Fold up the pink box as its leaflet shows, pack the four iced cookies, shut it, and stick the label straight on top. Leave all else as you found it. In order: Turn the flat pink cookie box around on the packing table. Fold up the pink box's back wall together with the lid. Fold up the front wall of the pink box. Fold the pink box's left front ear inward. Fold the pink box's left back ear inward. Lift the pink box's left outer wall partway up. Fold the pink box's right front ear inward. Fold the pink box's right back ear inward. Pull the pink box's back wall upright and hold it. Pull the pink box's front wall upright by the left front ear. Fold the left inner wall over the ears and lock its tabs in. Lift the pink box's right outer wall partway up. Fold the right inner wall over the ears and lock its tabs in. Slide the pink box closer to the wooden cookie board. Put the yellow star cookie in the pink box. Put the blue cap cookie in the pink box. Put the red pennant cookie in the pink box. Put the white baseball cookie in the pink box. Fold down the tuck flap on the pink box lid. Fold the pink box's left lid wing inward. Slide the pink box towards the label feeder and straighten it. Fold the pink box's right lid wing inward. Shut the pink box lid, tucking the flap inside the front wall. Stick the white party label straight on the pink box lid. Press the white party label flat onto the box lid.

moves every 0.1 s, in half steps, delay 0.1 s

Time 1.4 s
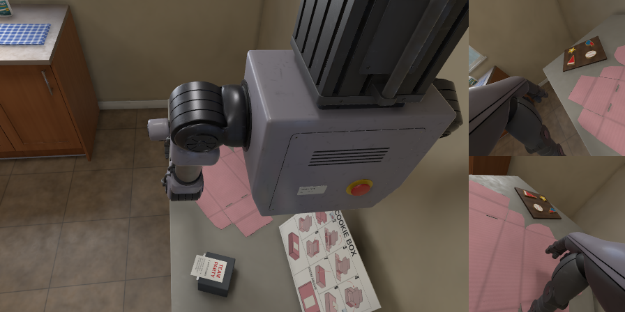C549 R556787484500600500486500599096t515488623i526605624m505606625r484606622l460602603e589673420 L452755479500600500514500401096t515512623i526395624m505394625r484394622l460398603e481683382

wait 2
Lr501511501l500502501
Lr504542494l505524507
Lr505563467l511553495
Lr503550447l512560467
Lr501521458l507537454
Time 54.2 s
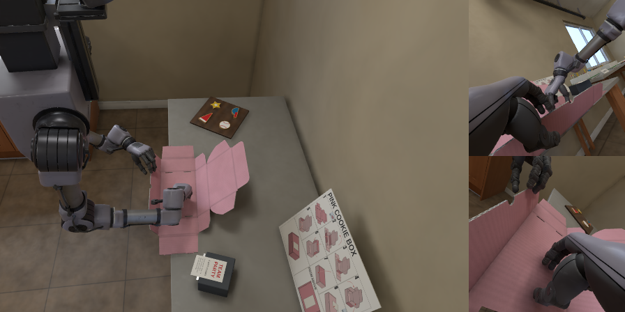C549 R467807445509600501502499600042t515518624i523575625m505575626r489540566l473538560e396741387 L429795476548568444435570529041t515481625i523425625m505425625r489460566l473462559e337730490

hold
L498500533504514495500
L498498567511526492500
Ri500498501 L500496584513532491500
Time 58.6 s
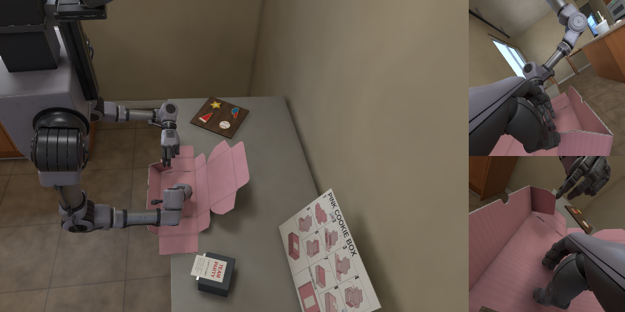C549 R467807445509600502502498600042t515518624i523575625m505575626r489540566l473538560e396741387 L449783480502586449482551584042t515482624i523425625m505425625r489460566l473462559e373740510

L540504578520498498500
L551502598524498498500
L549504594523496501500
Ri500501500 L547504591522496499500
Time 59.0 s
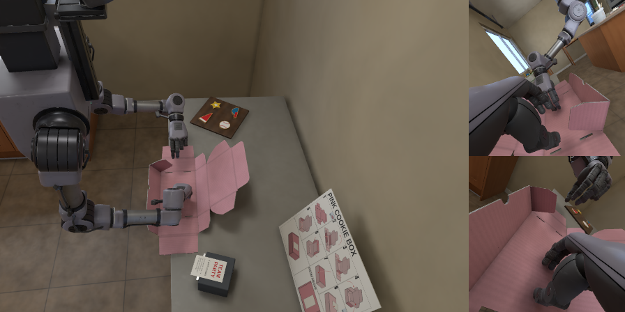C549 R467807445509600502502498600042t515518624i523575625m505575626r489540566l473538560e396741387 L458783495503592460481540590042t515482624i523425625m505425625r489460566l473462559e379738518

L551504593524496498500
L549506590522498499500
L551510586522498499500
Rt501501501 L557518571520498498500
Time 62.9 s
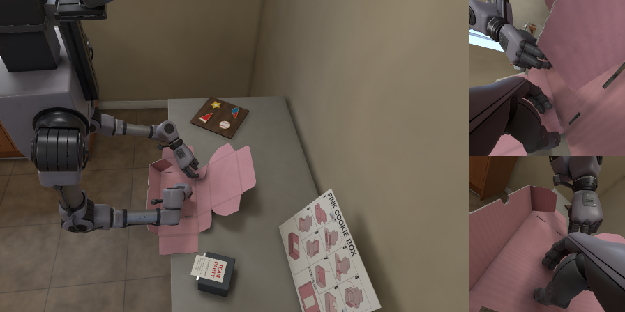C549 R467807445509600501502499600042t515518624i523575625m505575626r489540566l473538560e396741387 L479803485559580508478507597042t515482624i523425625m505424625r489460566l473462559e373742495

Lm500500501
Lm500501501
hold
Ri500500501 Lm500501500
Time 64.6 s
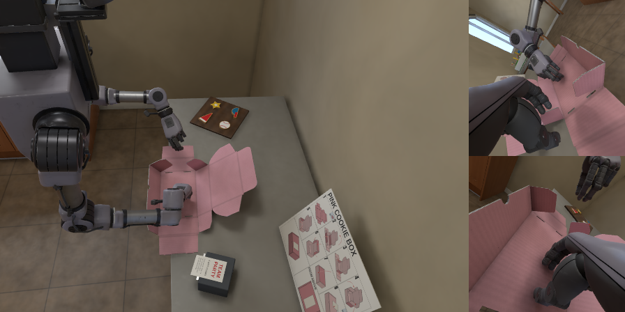C549 R467807445509600501502498600042t515519624i523575625m505575626r489540566l473538560e396741387 L459778505536593504476505597042t515482624i523425625m505425626r489460566l473462559e360731526

L460510577488498529500
L465512565486494521500
L465516549482492512500
L468520533477490503500
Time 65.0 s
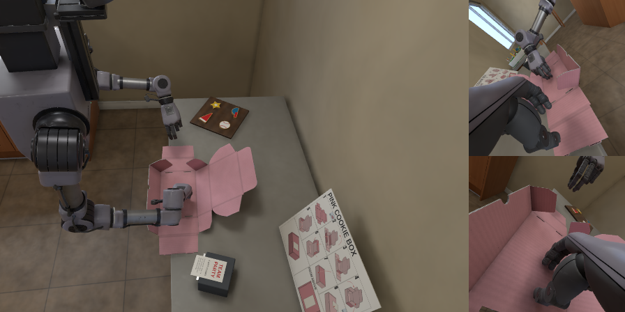C549 R467807445509600501502499600042t515519624i523575625m505575626r489540566l473538560e396741387 L449781523515599494472510595042t515482624i523425625m505425626r489460566l473462559e361723540

L473522521473488496500
L474522514470486491500
Rt502502501 L474524512469484489500
L475526509469482489500
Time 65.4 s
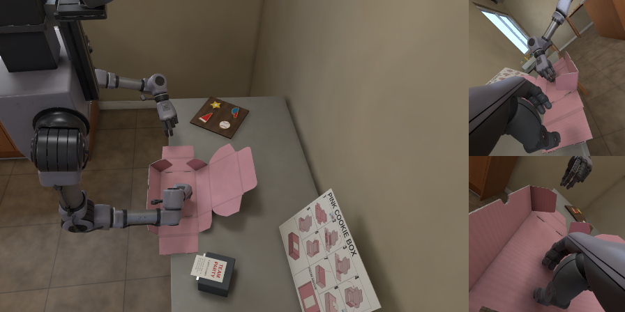C549 R467807445509600501502499600042t515519624i523575625m505575626r489540566l473538560e396741387 L443785526520595475464531588042t515482624i523425625m505425626r489460566l473462559e357723539

L475526509469484489500
L475524509469484489500
L477526508471484488500
L478530505474486489500
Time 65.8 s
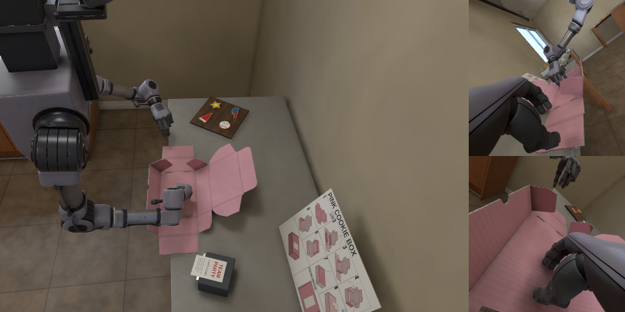C549 R467807445509600501502499600042t515519625i523575625m505575626r489540566l473538560e396741387 L439789528530586458458551575042t515482624i523425625m505425626r489460566l473462559e357725535

L481538503477490492500
L486548499484492495500
Rt501502500 L494556494490496499500
L499562489
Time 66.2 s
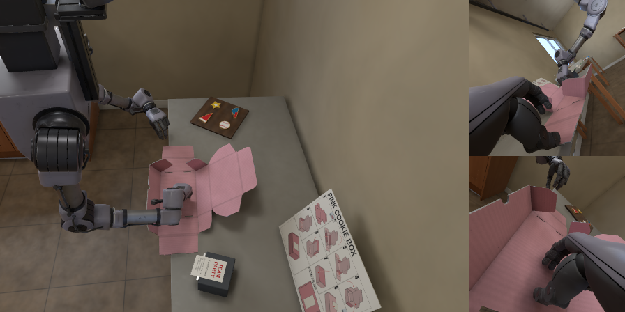C549 R467807445509600501502499600042t515519625i523575625m505575626r489540566l473538560e396741387 L436797528540575447456566561042t515482624i523425625m505425626r489460566l473462559e362730529

L507554483500500500500
Rt501502500 L513540477
L520524473
L528510471
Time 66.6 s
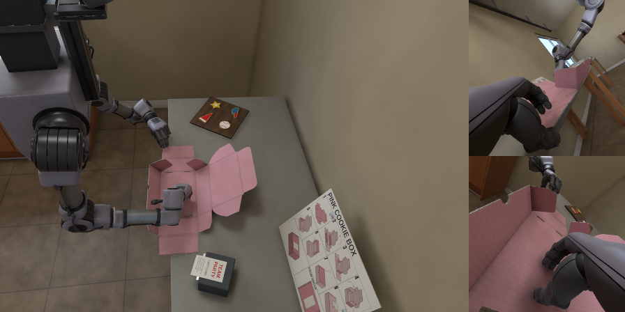C549 R467807445509600501502499600042t515519624i523575625m505575626r489540566l473538560e396741387 L438808524541574446456568559042t515482624i523425625m505425626r489460566l473462559e375734526

L522502477
Rt501502501 L512500489
hold
hold
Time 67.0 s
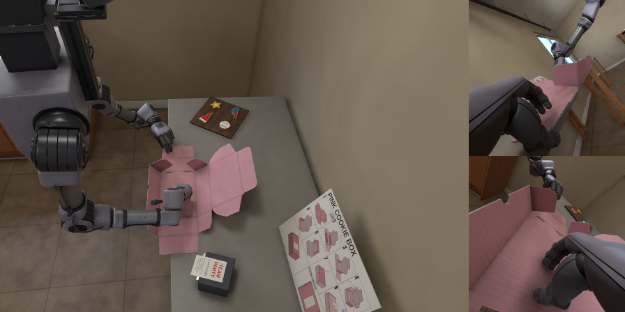C549 R467807445509600502502498600042t515519624i523575625m505575626r489540566l473538560e396741387 L442809519540574446456567560042t515482624i523425625m505425626r489460566l473462559e377736523

Ri500500501
L497484499
L501452497501504502500
L502428492501508502500
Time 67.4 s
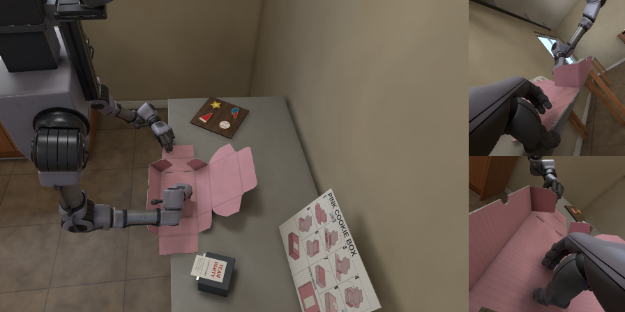C549 R467807445509600502502498600042t515518625i523575626m505575626r489540566l473538560e396741387 L443807519540574446456567560042t515482624i523425625m505425626r489460566l473462559e375735523

L506422485503508501500
Ri500501499 L506426474503510501500
L509430466503512501500t500499500
L514434458504512503500
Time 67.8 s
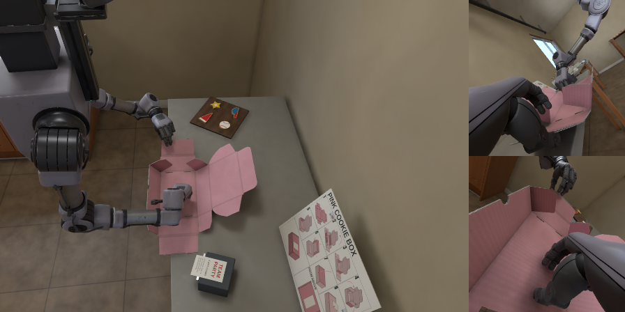C549 R467807445509600501502498600042t515519625i523575625m505575626r489540566l473538560e396741387 L444791514535576445460565565043t515483625i523425625m505425626r489460566l473462559e362732525

L514440451504512503500
L516446446504514503500t500497499
L517454439505514504500
L518462433506514503500
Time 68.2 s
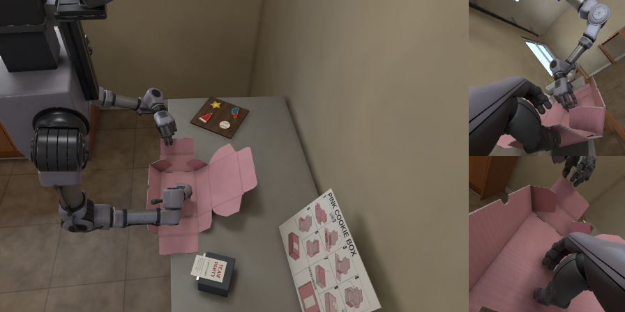C549 R467807445509600501502499600042t515519624i523575625m505575626r489540566l473538560e396741387 L447778504527579446465561571043t515483624i523425625m505425626r489460566l473462559e358731525

Rt502502500 L518474429508514502500t500497500
Ri500500501 L519482426509514504500
L521492425509516504500
Rt502502500 L521504425512516505500
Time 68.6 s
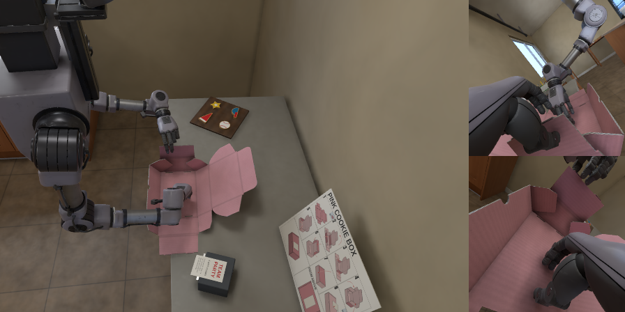C549 R467807445509600501502499600042t515518624i523575625m505575626r489540566l473538560e396741387 L451773488520584449471555578041t515481624i523425625m505425626r489460566l473462559e361735519

L519514426515516506500
L517516439516514505500
L511508467516512505500
L503486505512508505500
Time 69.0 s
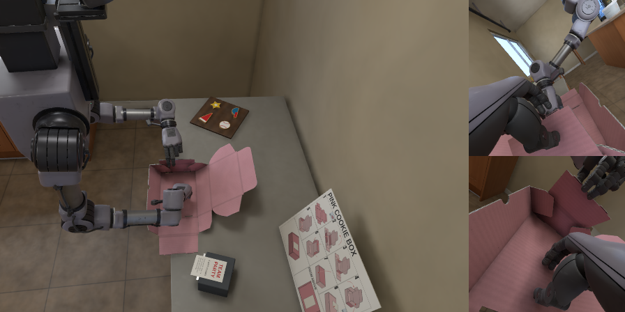C549 R467807445509600502502498600042t515518624i523575626m505575626r489540566l473538560e396741387 L455776474510590458479543588041t515481624i523425625m505425626r489460566l473462559e371740505

L495452546505504502500t500500501
Rt502502501 L490450553
L493472529
Rt502504501i500501500
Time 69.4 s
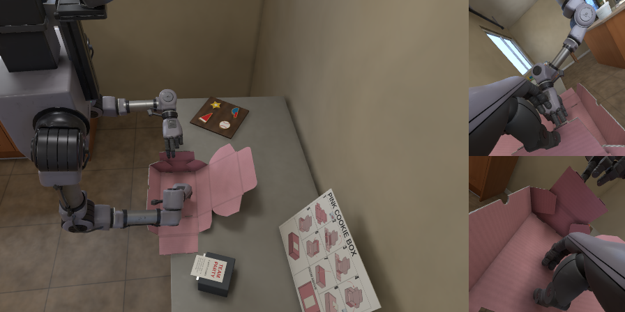C549 R467807445509600502502498600042t515517624i523574626m505575626r489540566l473538560e396741387 L454768482509592461480540589042t515481625i523425625m505425626r489460566l473462559e371739513

hold
Lt500499499
hold
R495516498 L504500507509498500500
R499500498 L517496518523496501500
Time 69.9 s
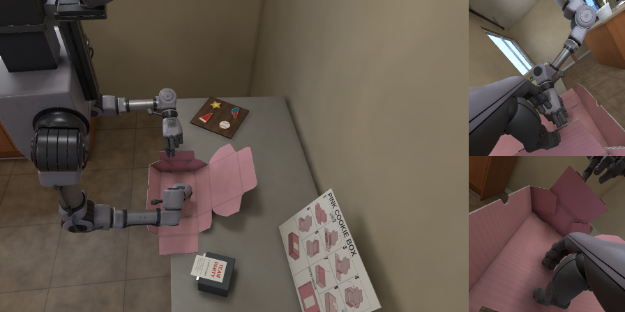C549 R467807445509600501502498600042t515519624i523575626m505575626r489540566l473538560e396741387 L454768482509591460480541589042t515481624i523425625m505425626r489460566l473462559e371738514

R504472498 L525492525535496502500
R508440493t502501500 L528492526539496501500
R503420485502502499500t499498500 L526500515534496500500
R497410477 L522510499528496501500
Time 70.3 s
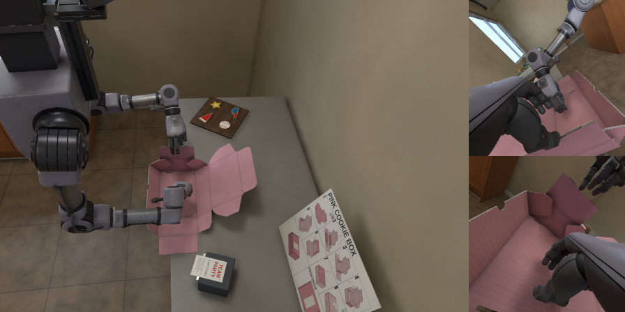C549 R468798444509600503502497600039t517521625i523575626m505575626r489540566l473538560e394741385 L459767488509599486477516596041t515481624i523425625m505425626r489460566l473462559e377738515

R485420465 L518528474521496500500
R473438451 L515546448513498500500
R458458436 L510562435t500501500
R444476421 L507572437
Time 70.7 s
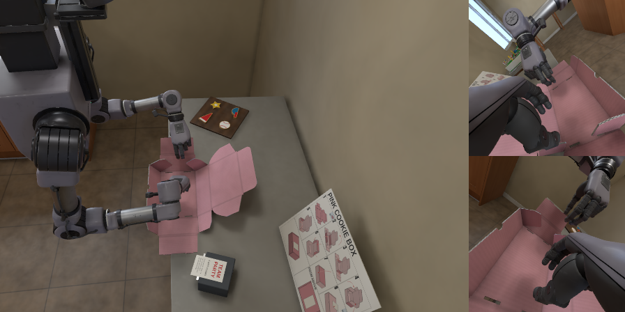C549 R465783438510599503502497600041t516519625i523575626m505575626r489540566l473538560e391741379 L463772483509600499475504597041t515481624i523425625m505425626r489460566l473462559e379741505

R436486416 L504578452
R435490414 L501582472
R438490415 L501584488
R438490415 L501584497
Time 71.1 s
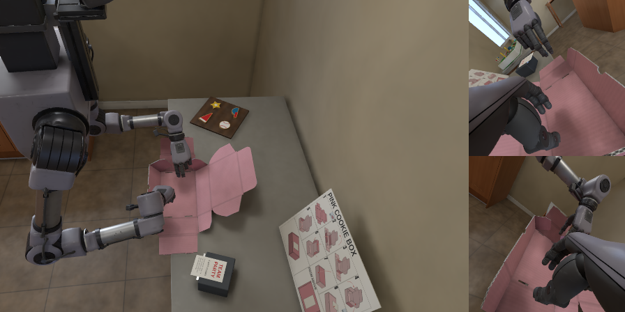C549 R452779420510600503503497600041t516519625i523575626m505575626r489540566l473538560e382733355 L464789473509600499475503597042t515482624i523425625m505425626r489460566l473462559e379742493

R449492432 L499578498
R477498469 L497558499
L496542505
L493530504
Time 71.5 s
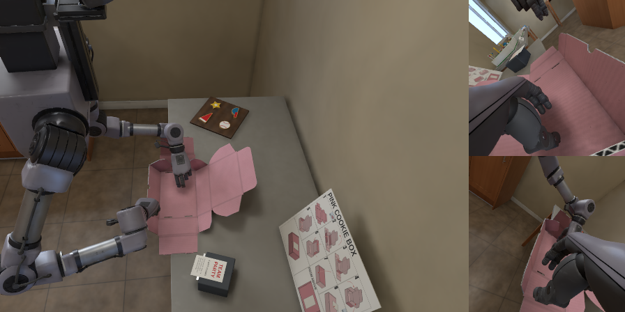C549 R442777407509600503503497600041t516519625i523575626m505575626r489540566l473538560e378721333 L464806472509600499475504597042t515482624i523425625m505425626r489460566l473462559e380742492

L491524500
L492524498
L492524498
Lt500501502
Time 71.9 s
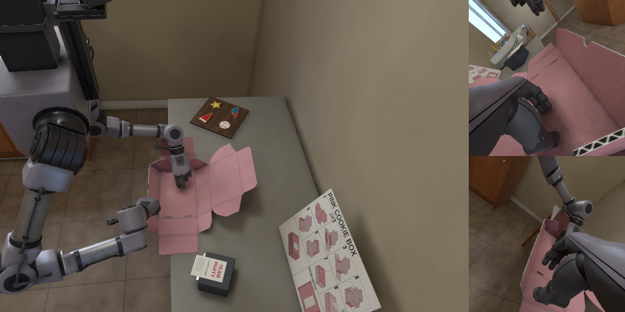C549 R442777407509600503502497600041t516519625i523575626m505575626r489540566l473538560e378721334 L464807473510600500474502597041t515481623i523425625m505425626r489460566l473462559e380742491

hold
Lt500502502
R498498496 Li500500501
R497498495
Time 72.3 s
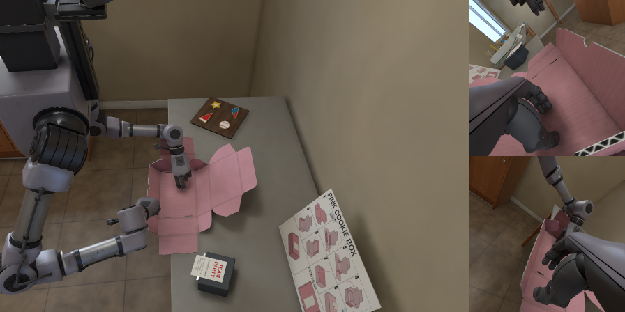C549 R442777407509600503502497600041t516519625i523575626m505575626r489540566l473538560e378721334 L464807473510600501474502597041t515480624i523425625m505425626r489460566l473462559e380742491

hold
Lt501503501
Li500499500
hold
R496502497503500501500
R495512496514502501500 Li500499500
